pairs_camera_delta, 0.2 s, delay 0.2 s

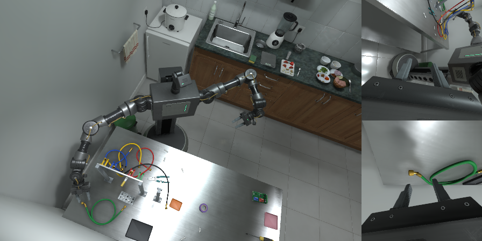R -663 541 1350, 7 93 35, 96 -15 22, 53. L 449 32 1625, -84 48 25, -54 -73 -42, 50. Base. Camera 1575, 12 -48 -87

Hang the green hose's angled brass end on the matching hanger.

R: position x=+4 y=+9 z=-1 rotation rx=-0.1 ry=+0.2 rz=+0.4 grip=-9 | L: position x=+0 y=+0 z=+0 | base forward=+0 left=+0 turn_left=+0.0
